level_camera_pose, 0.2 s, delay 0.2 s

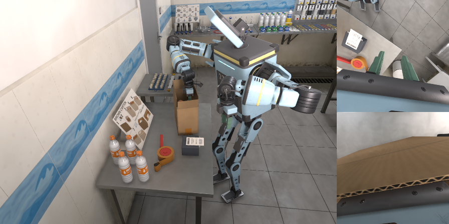R 98 825 1345, 3 100 0, 7 0 -100, 42. L 241 663 853, 5 100 0, 24 -1 -97, 42. Base. Camera 1044, -4 56 83, 100 7 0
R524706586503600500507500400042 L560666463505600500524499403042 B500500500

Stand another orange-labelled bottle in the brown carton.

R525701586503600500507500400042
